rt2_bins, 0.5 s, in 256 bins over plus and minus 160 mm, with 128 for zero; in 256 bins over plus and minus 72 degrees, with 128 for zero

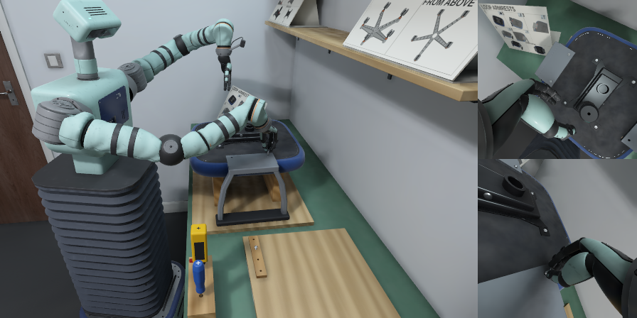R 620 56 277, 0 0 -100, 65 76 0, 4, tips 13 31 104, 20 48 105, 5 48 105. L 440 270 452, 6 -67 -74, 7 -73 68, 52, tips 12 -7 104, 18 -72 105, 3 -71 105. Base. Camera 615 -918 767, -9 87 -48, 99 11 0

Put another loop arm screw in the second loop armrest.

0 129 128 125 128 128 128 255 128 128 128 128 128 128 128 128 128 128 128 128 128 128 128 92 128 128 128 128 128 128 128 128 128 128 128 128
